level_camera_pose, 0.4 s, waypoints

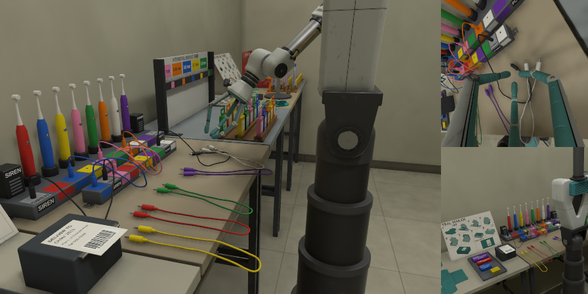R -35 315 1118, -60 79 -15, 76 62 19, 22, tips 0 -17 200, 15 9 200, -15 8 200. Base. Camera 391, 0 31 95, 100 1 0
R491579529440579485576562519022t500500500i500500500m500500500 B500500500

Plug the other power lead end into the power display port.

R481590528441579485577561519022i500499500 B500499500
